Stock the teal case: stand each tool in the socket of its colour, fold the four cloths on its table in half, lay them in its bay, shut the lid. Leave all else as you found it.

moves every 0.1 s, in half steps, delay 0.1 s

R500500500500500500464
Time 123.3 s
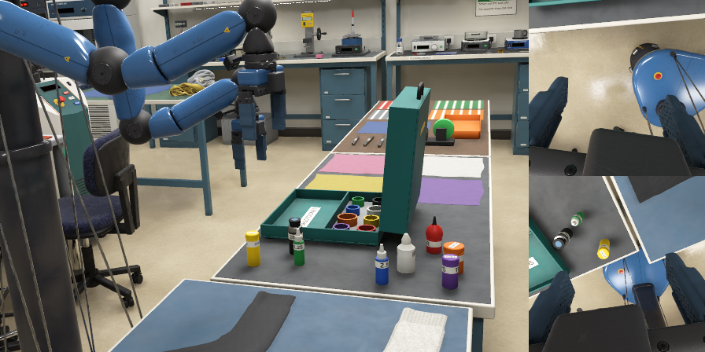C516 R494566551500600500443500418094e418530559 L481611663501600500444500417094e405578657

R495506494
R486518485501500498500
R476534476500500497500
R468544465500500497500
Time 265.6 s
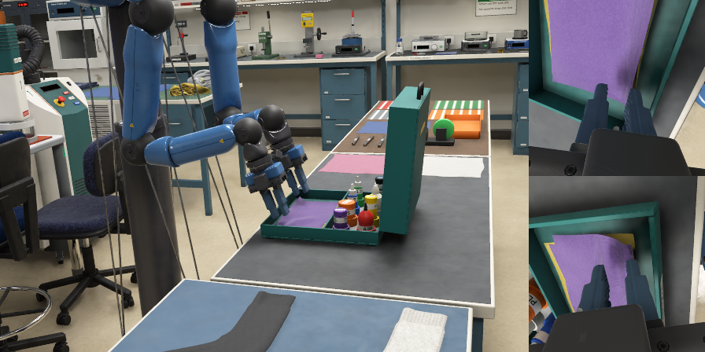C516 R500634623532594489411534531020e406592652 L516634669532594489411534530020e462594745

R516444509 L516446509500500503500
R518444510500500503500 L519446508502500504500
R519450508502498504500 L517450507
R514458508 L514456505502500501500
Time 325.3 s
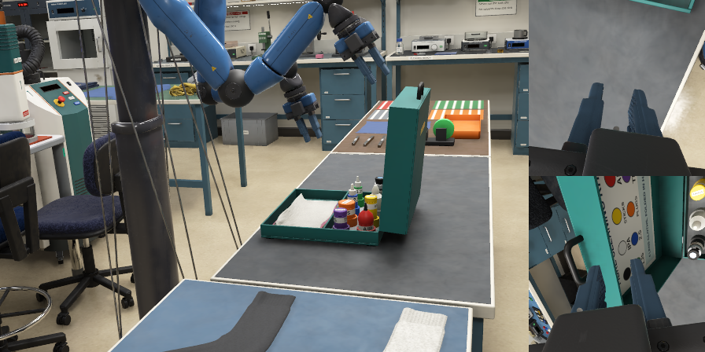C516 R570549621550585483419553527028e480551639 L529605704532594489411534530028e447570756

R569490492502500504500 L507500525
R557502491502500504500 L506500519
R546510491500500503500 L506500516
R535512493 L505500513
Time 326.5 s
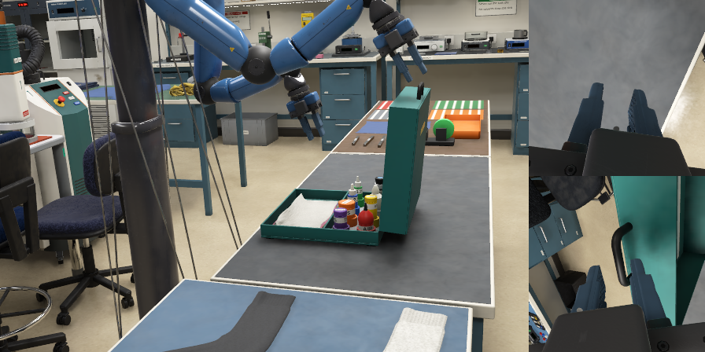C516 R588553618546587485417548528028e491540637 L531605710533594489411534530028e445569755

R513530495
R511526495
R508518496
R504510498
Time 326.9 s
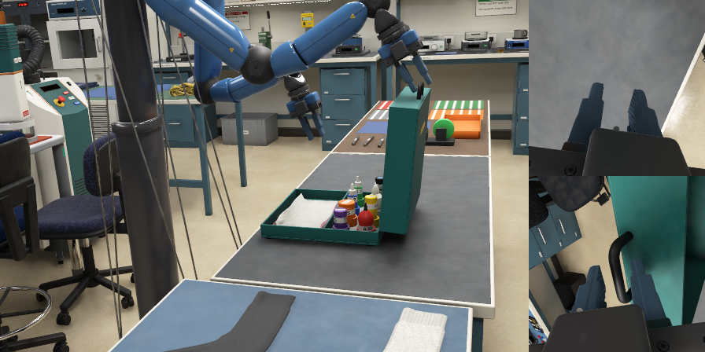C516 R590558617546587485417548528028e491540636 L531605710533594489411534530028e445569755

hold
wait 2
R500498500500500500494
hold
hold
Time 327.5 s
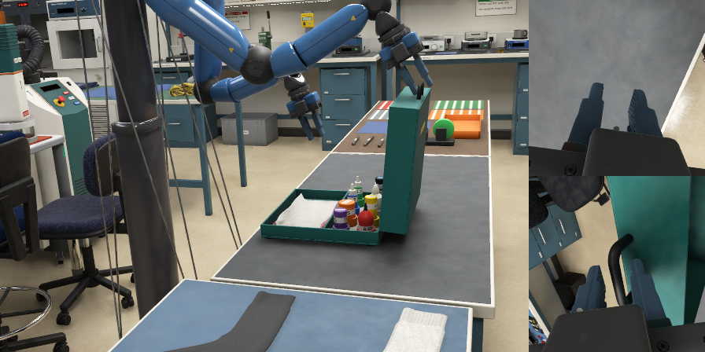C516 R590559617546587485417549528028e491540636 L531605710533594489411534530028e445569755

hold
R500500500498500499494
hold
R499500502500500500494
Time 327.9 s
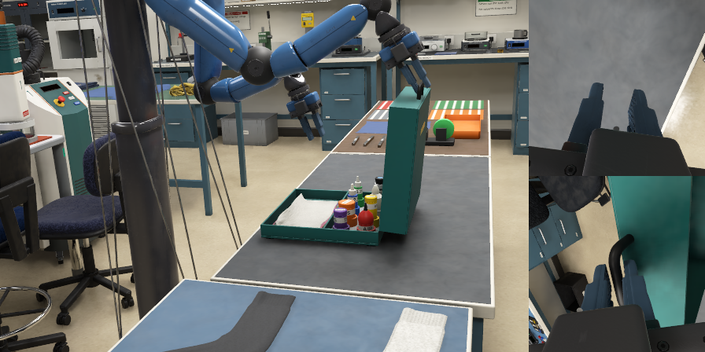C516 R590559617546587484417549527016e491540636 L531605710533594489411534530028e445569755

hold
R500498500500500500497
hold
hold
R500498500500500500497
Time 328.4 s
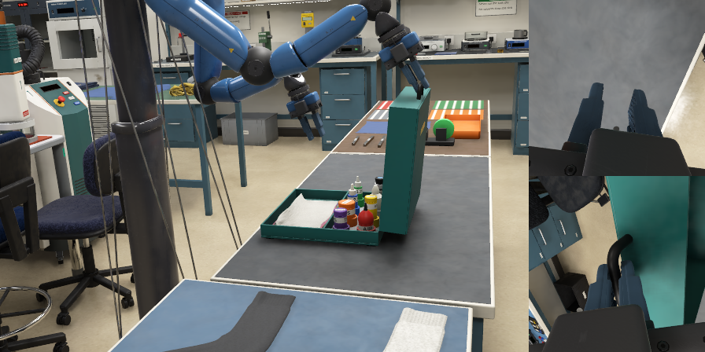C516 R590559617546587484417549528010e491540636 L531605710533594489411534530028e445569755

hold
hold
R496496502498496499500
R491494506
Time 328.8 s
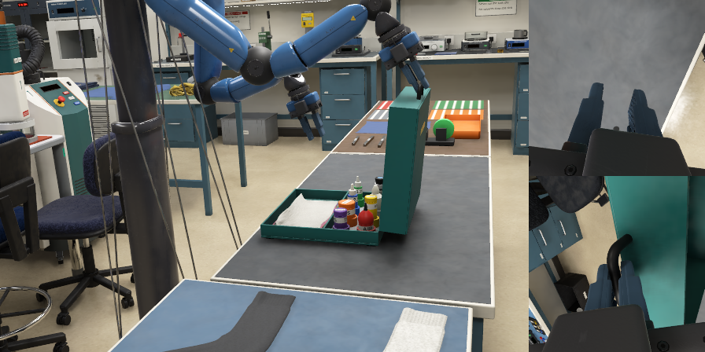C516 R590559617546587484418549529010e491541636 L531605710533594489411534530028e445569755

R483492507498496499500
R473490510497496498500
R464488514497498498500
R461488514498498496500
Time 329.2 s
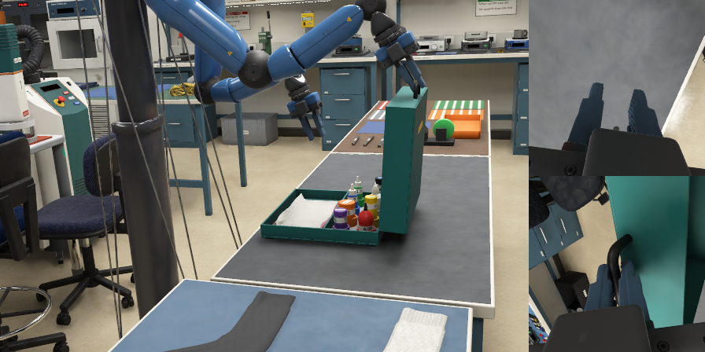C516 R586558618548586484418550527010e487545637 L532605710532594489411534530028e445569755

R462490512497498498500
R468492511497498498500
R480494508
hold
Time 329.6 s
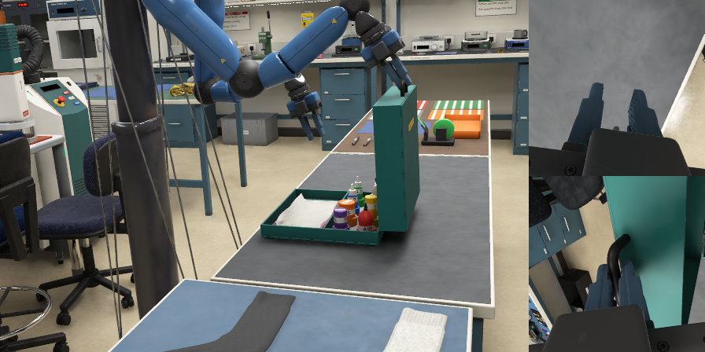C516 R579557621551585484420553527010e482549639 L531605710533594489411534530028e445569755

hold
hold
R489496505497500500500
R480496508497502498500
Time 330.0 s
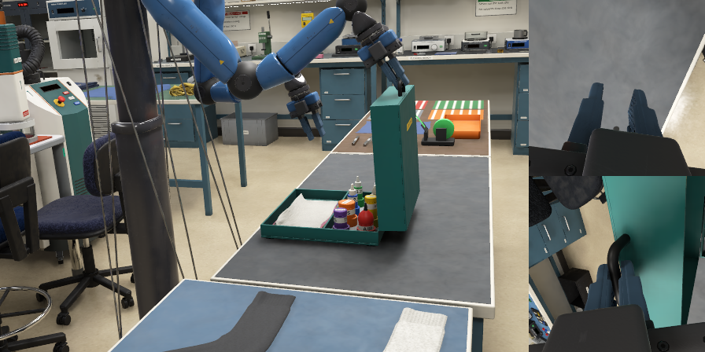C516 R579557621550585483420553527010e482549639 L531605710533594489411534530028e445569755

R470496511
R461496514497500498500
R449498518496498495500
R442500520496498495500
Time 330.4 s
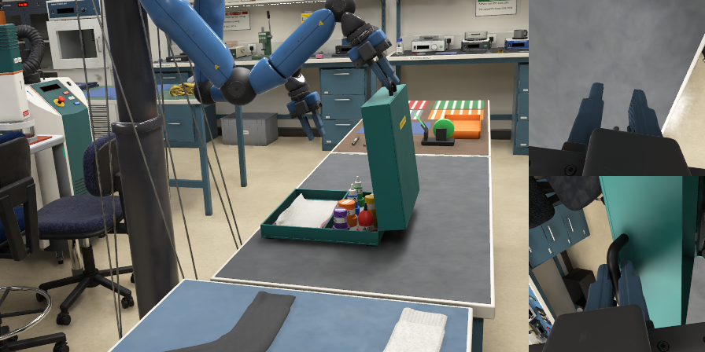C516 R571556624554582482422557527010e475555641 L531605710532594489411534530028e445569755

R433504522496500495500
R427510524496500495500
R420516527495498497500
R414522528495498497500
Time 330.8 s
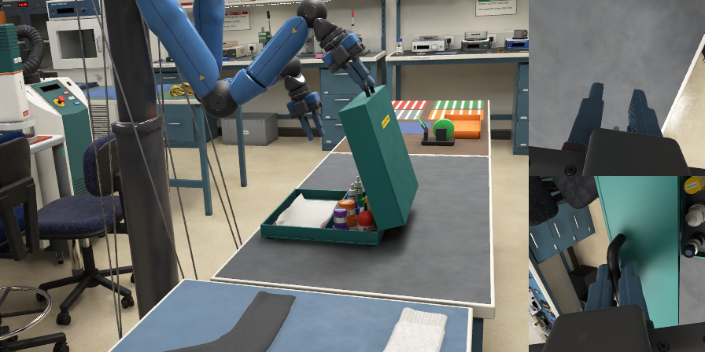C516 R555558629558579480425561526010e460563644 L531605710533594489411534530028e445569755

R414530528496500495500
R416536526498500496500
R418542526497498498500
R422546524498500496500
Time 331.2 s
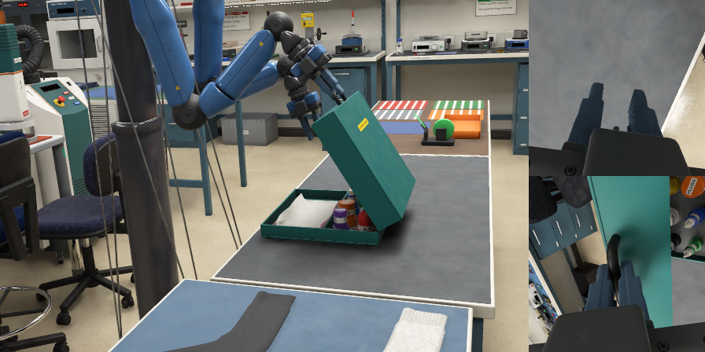C516 R537564635562576479429566525010e438570646 L531605710533594489411534530028e445569755

R425552523498500496500
R426558522497500498500
R429562521497500498500
R435566520500500497500
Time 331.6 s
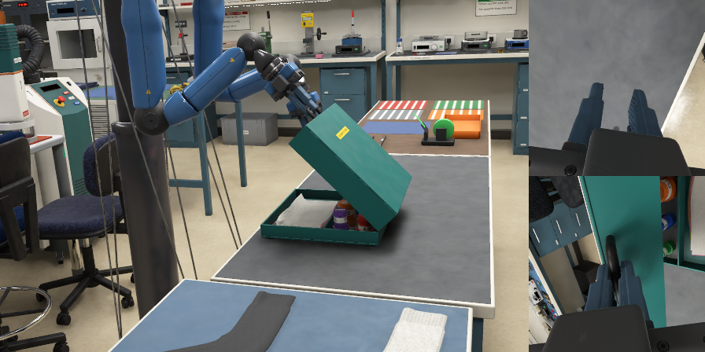C516 R521575641565573477431569524010e412570644 L531605710533594489411534530028e445569755

R439570518500500497500
R441574517498500499500
R446578514498500499500 L500500500
R452578513
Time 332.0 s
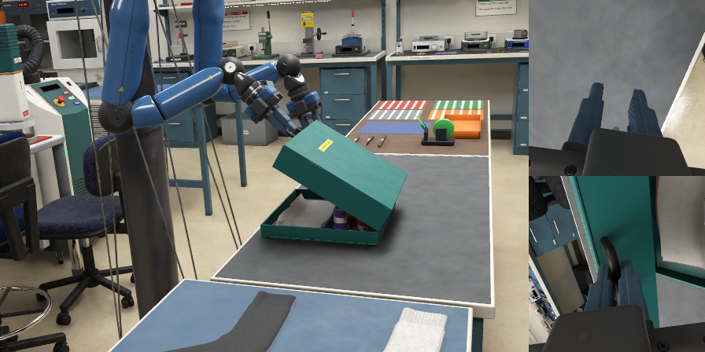C516 R508590645567570477433571523010e393565637 L531605711533594489411534530028e445569755

R459578510500500500500
R463576508
R468572507500502500500
R475568504500502500500
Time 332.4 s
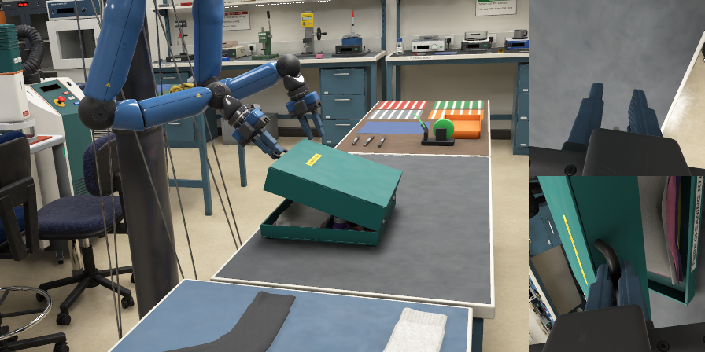C516 R499606648568570476434572522010e387561629 L531605711533594489411535530028e445569755

R479562502
R483556503
R487550501
R490544500
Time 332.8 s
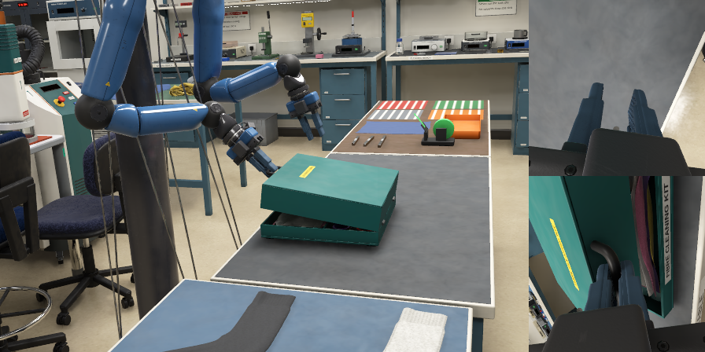C516 R496617650568569476434572522010e387561625 L531605711533594489411534530028e445569755

R491538499
R494532498501502498500
R494526498
R495524497
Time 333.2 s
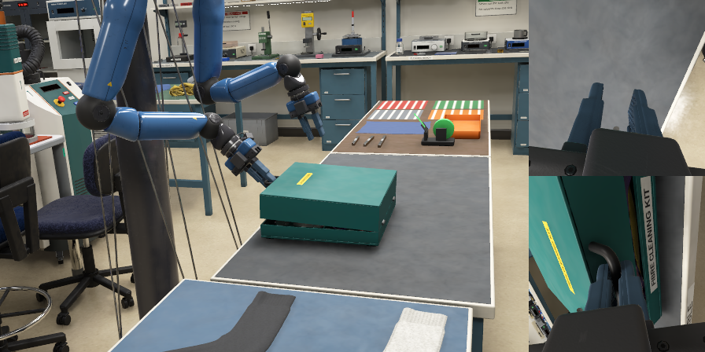C516 R494623650569568476435573521010e388561624 L531605711533594489411534530028e445569755

R497522498
R497524498
R497524498
R495524497
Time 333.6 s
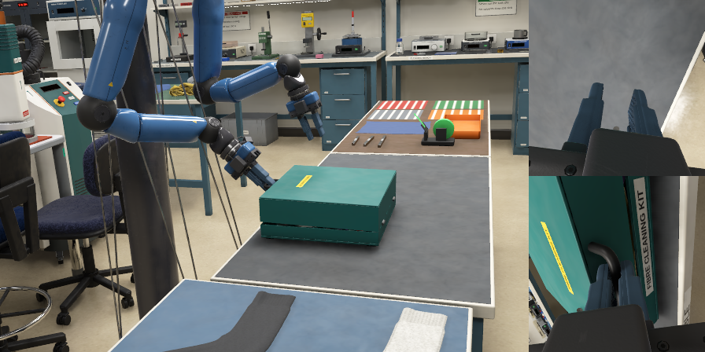C516 R494626650569568476436574521010e389561624 L531605711533594489411535530028e445569755

R497520498
hold
R498512496502500504500
R498512496
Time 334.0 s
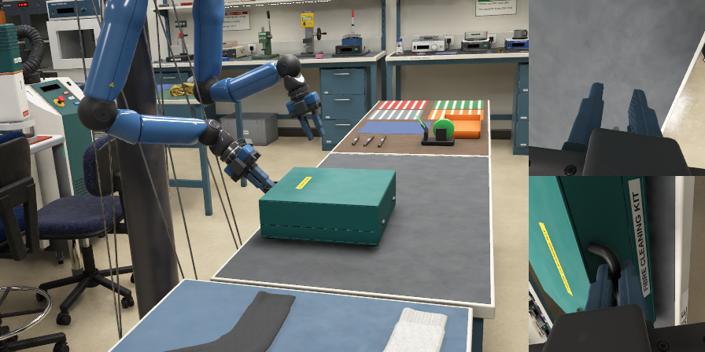C516 R494627650569568476435573521010e389561624 L531605711533594489411534530028e445569755

hold
R498512496503502502512
R500508497
R501504498502500504500
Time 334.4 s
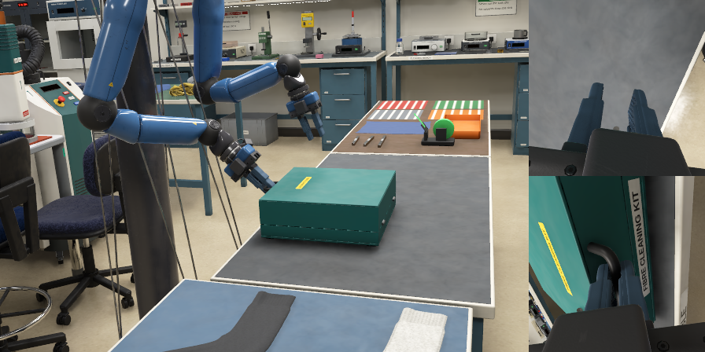C516 R494627650569568476435573522011e389561624 L531605711533594489411534530028e445569755

hold
hold
R499500502
hold
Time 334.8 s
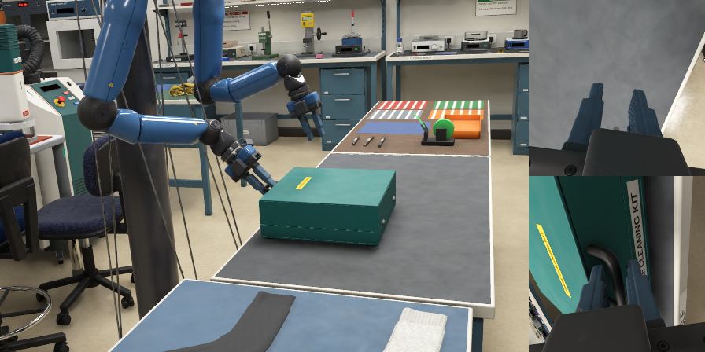C516 R494627650568569477434572522022e389561625 L531605710533594489411534530028e445569755

hold
hold
R490490503500500500528
R481480506
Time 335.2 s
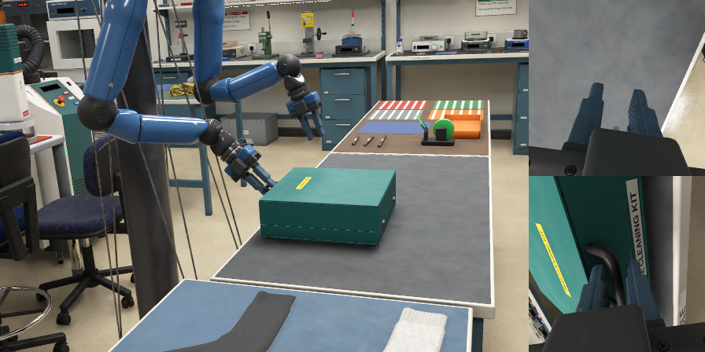C516 R493626650568569477434572522022e388561624 L531605710533594489411534530028e445569755

R470470508
R465462507
R460456498500500503500
R460454487501500508500
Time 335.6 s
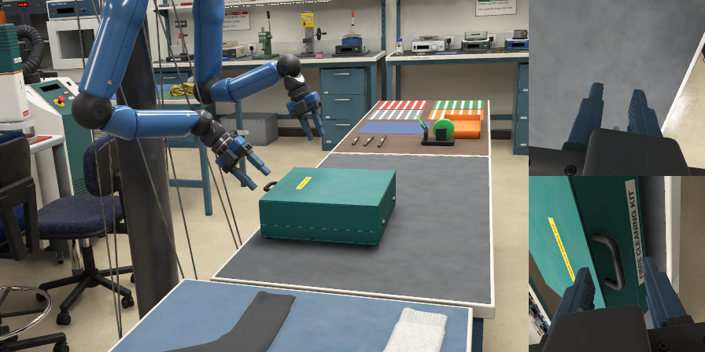C516 R486618651568570477433571522050e387557614 L531605710533594489411534530028e445569755

R463454472504500512500
R469458461505502513500
R472462463505500513500
R476466468504500512500
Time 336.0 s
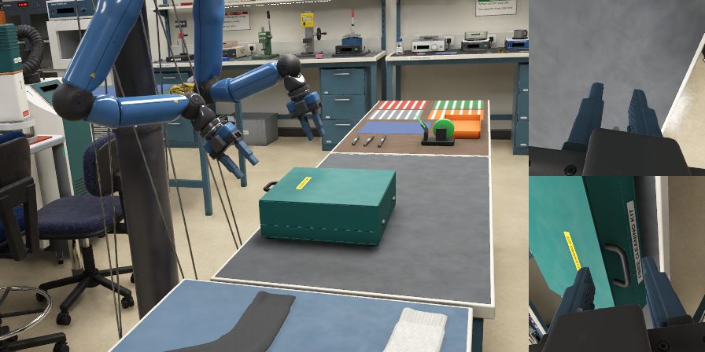C516 R478609644560577480427563525050e374551618 L531605710533594489411534530028e445569755

R481474475503500510500
R489482480503500507500
R495490489
hold
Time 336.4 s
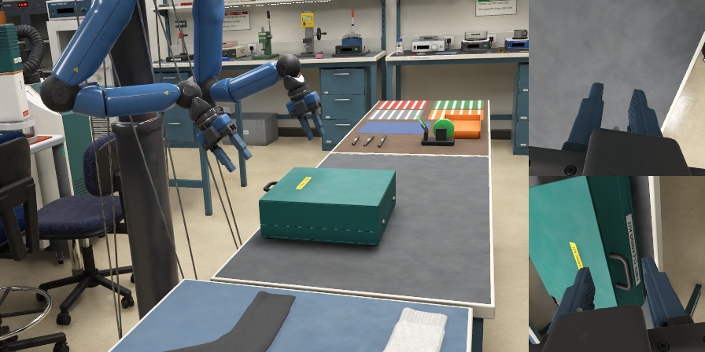C516 R475605640556581481424559526050e366548629 L531605711533594489411534530028e445569755

hold
R501500498
hold
hold
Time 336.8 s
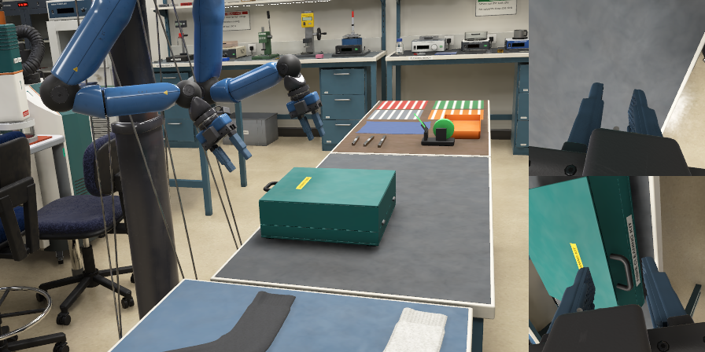C516 R475605640556581481424559526050e366548629 L531605710533594489411534530028e445569755

hold
hold
hold
hold
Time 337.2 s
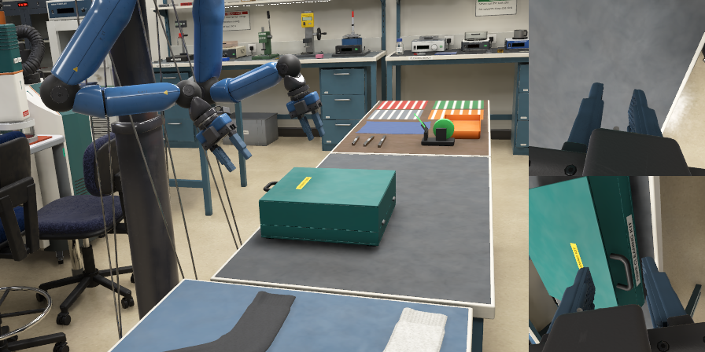C516 R475605640556581481424559526050e366548629 L531605710533594489411534530028e445569755

hold
hold
hold
hold
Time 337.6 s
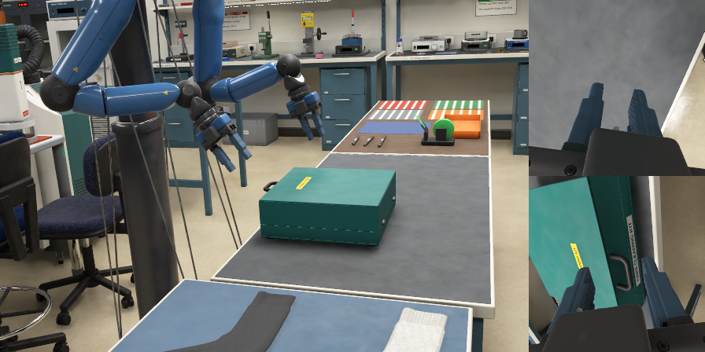C516 R475605640556581481424559526050e366548629 L531605710533594489411534530028e445569755

hold
hold
hold
hold
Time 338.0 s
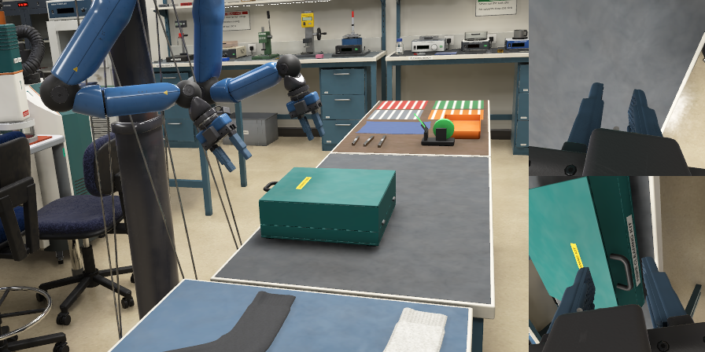C516 R475605640556581481424559526050e366548629 L531605710533594489411534530028e445569755

done
